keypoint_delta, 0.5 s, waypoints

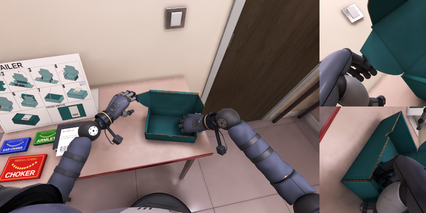R 142 639 327, 11 93 34, -99 8 8, 41, tips 15 18 124, 21 74 126, 4 75 125, -13 76 121, -27 78 109. L -114 561 408, 38 74 56, -42 67 -61, 41, tips 15 -18 124, 20 -74 126, 4 -75 125, -13 -76 121, -27 -77 110. Base. Head 9 54. Camera 662, 0 81 58, 100 0 0

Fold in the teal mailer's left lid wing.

R499510501512498496495501498t500501500i502517500m500501500r500500500l500500500 L526501468498504496502499502t500500500i502497500m500499500l500500500
